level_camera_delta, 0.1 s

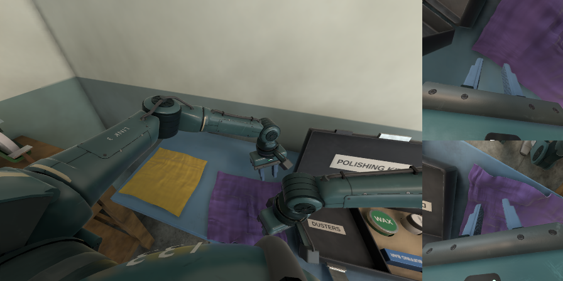R 176 480 156, 1 100 0, -94 1 -33, 36. L 217 479 344, 24 97 -9, -96 22 -16, 36. Base. Head 20 41. Camera 530, 0 66 75, 100 0 0

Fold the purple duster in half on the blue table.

R500467500500502500500 L499467500500499500500 B500500500 E499500
